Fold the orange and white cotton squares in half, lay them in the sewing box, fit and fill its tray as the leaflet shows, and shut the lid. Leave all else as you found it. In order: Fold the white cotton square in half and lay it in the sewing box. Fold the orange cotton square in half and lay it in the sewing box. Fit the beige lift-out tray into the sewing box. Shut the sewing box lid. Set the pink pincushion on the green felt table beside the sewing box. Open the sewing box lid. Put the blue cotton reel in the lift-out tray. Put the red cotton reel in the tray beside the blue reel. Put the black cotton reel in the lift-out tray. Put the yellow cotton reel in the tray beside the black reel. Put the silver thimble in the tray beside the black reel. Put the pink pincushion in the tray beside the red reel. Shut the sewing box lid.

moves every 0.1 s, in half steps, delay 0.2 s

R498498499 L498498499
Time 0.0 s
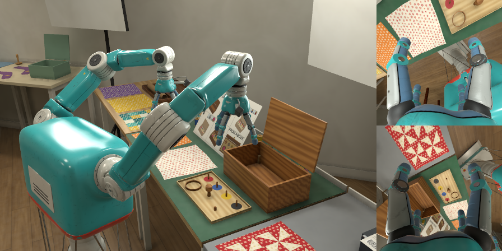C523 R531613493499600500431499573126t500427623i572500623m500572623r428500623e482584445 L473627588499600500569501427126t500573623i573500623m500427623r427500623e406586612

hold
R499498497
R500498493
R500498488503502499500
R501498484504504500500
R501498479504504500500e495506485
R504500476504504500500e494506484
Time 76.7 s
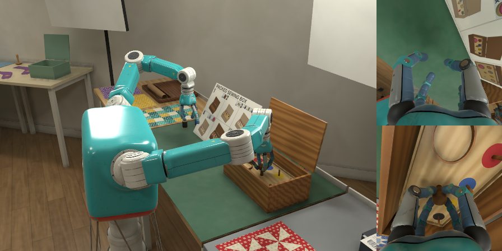C523 R567682560503600500599497514024t500483622i517500623m500521624r479500623e533625495 L494665654500600500580500559029t500521623i537500623m500479623r425500622e430601687

Rt500486501i516500500m500513500r487500500
Rt500480501i521500500m500518500r482500500
Rt500483501m500515500r485500500
Rt500490500r491500500
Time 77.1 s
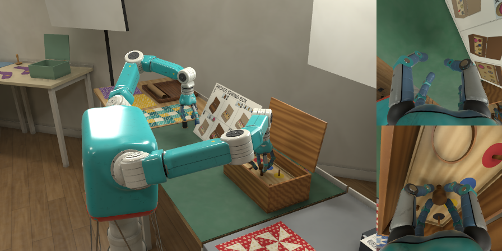C523 R567682560503600499599497514040t500474623i526500623m500528623r472500623e533625495 L494665654500600500580500559029t500521623i537500623m500479623r425500622e430601687

hold
hold
hold
hold
R498494499
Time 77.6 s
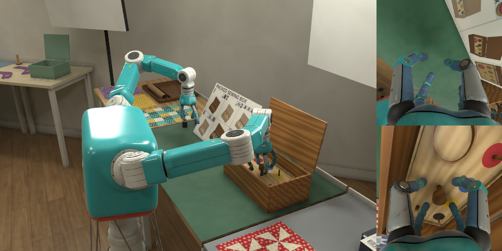C523 R567682560503600499599497514066t500461623i540500623m500540623r461500623e533625495 L494665654500600500580500559029t500521623i537500623m500479623r425500622e430601687

R498474499
R498450496504506498500
R497424491508518495500
R495404482510528492500
R494392477511532490500
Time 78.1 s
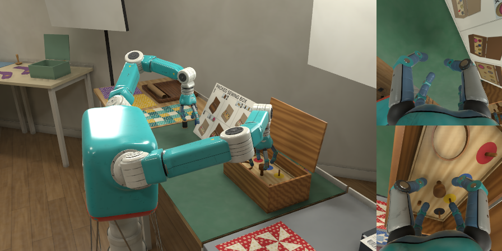C523 R567675559505600501599495510066t500461623i540500623m500540623r461500623e533622494 L494665654500600500580500559029t500521623i537500623m500479623r425500622e430601687

R492390476512534489500
R492390476512536489500
R492398476509532489500
R494416480507524490500
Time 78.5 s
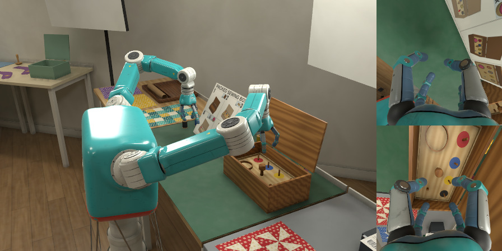C523 R566652555513599507598488485066t500461623i540500623m500540623r461500623e530611486 L494665654500600500580500559029t500521623i537500623m500479623r425500622e430601687

R495442485504516493500
R497468493
hold
hold
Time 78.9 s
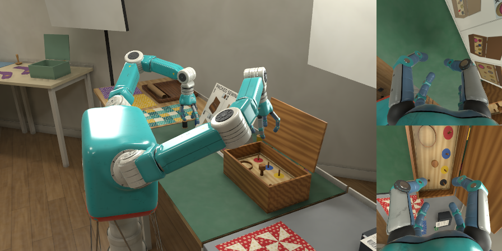C523 R565638551520597509594483469066t500461623i540500623m500540623r461500623e526602482 L494665654500600500580500559029t500521623i537500623m500479623r425500622e430601687

hold
B500500501
B501500510
B502500525
L497498501 B502501542
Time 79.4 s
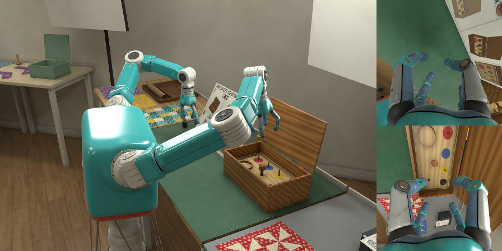C523 R565636551520597509594483469066t500461623i540500623m500540623r461500623e526602482 L494665654500600500580500559029t500521623i537500623m500479623r425500622e430601687

R496496502 L494498501 B503502554
L496498502 B504504561
R502500504 B505506565
R499498502 B505508565
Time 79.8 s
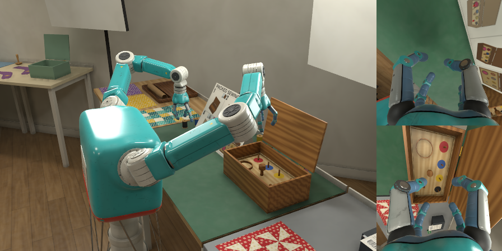C523 R565636566519597512596483479066t500461623i540500623m500540623r461500623e534602493 L483665660500600500573500568029t500521623i537500623m500479623r425500622e416601686

B505510557
B504513546
B503515534
B502517522
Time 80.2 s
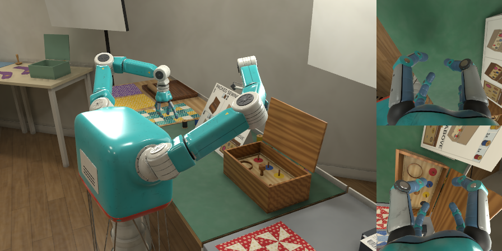C523 R562636594517597515599483500066t500461623i540500623m500540623r461500623e546602515 L462665669500600500558500582029t500521623i537500623m500479623r425500622e391602680

R498496496 L499496497
hold
hold
hold
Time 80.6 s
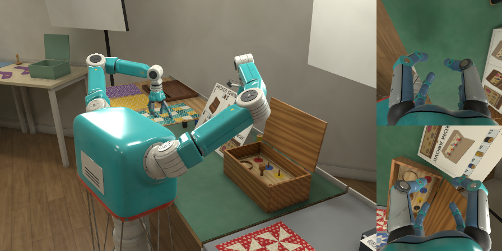C523 R560637602516597516598483506066t500461623i540500623m500540623r461500623e549602523 L455665671500600500553500585029t500521623i537500623m500479623r425500622e384602677

hold
hold
R498496496
hold
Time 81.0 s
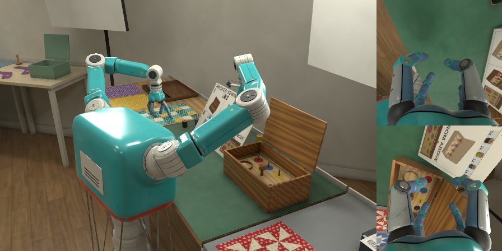C523 R559637602515597516598483506066t500461623i540500623m500540623r461500623e549602523 L455665671500600500552500585029t500521623i537500623m500479623r425500622e383602677

hold
R503494499501502498500 B500500500
R514478497505514496500
R525460495510528492500
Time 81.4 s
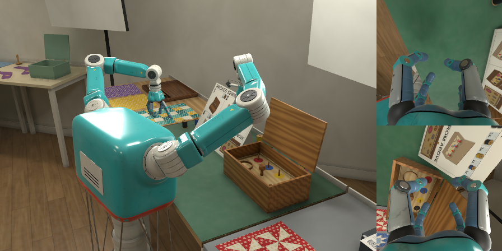C523 R559636602515597516598483507066t500461623i540500623m500540623r461500623e549602523 L454665671500600500552500585029t500521623i537500623m500479623r425500622e382602677

R552458498513540487500 L503498499
R566460497513544484500 L507500500
R574452496513542484500
R582452498510536485500
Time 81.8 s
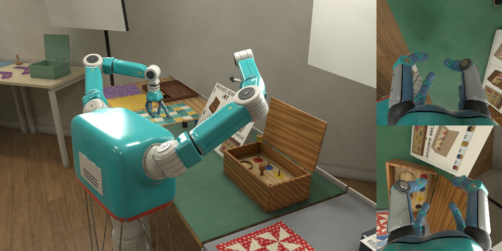C523 R565630602524595519597478487066t500461623i540500623m500540623r461500623e548599523 L453665670500600500551500586029t500521623i537500623m500479623r425500622e381601676

R580464502507522490500
R569478504 L499498502
R541506503
R514534500 L494496498
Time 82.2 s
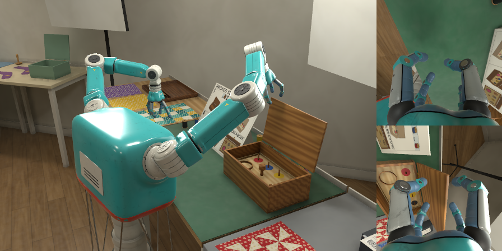C523 R584622602538591517587471461066t500461623i540500623m500540623r461500623e545597527 L454665670500600500552500585029t500521623i537500623m500479623r425500622e383601676

R500554500
R491558496
R465534484500500496500
R437502471502500494500
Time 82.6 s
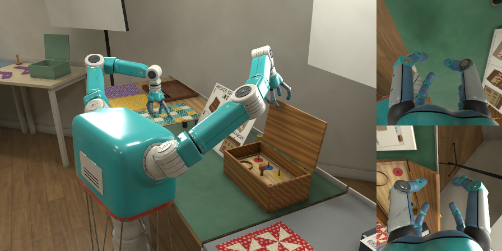C523 R589628602539591517587470461066t500461623i540500623m500540623r461500623e547601527 L454665670500600500552500585029t500521623i537500623m500479623r425500622e382602677

R419490464503498495500
R411498461503500495500
R409514460503500495500e501484451
R409528460502500494500e499488457
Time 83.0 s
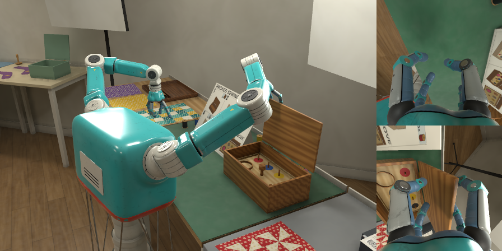C523 R578632597542589518586468461066t500461623i540500623m500540623r461500623e550600517 L454665670500600500552500585029t500521623i537500623m500479623r425500622e382602677

R412544462502500494500e502496468
R417556466503500495500e504502479
R428568468502500497500
R439574472502500497500
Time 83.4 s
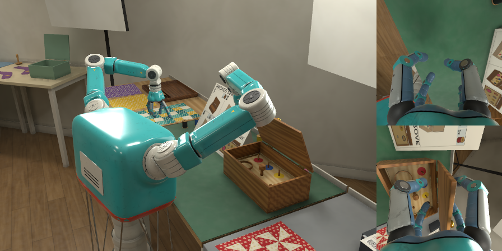C523 R559638589546586520584464460066t500461623i540500623m500540623r461500623e550598507 L454665670500600500552500585029t500521623i537500623m500479623r425500622e382602677

R452566478502500497500
R468550487502500497500
R483526494
R492506497
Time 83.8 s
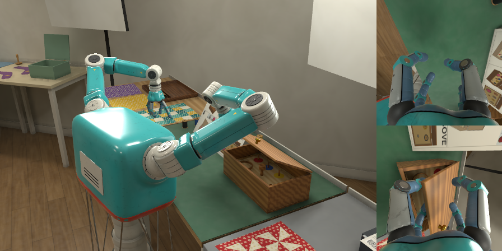C523 R545654583549584522583462459067t500460623i540500623m500540623r461500623e552600507 L454665670500600500552500585029t500521623i537500623m500479623r425500622e382601677

R498498499
hold
R498500499
R489516495500498500500
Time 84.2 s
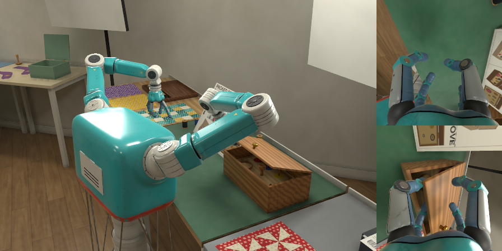C523 R543657582550584522583462459067t500460623i540500623m500540623r461500623e552602508 L454665670500600500552500585029t500521623i537500623m500479623r425500622e382601677

R480534490499496497500
R479538489
R480534490501500498500
R484524492
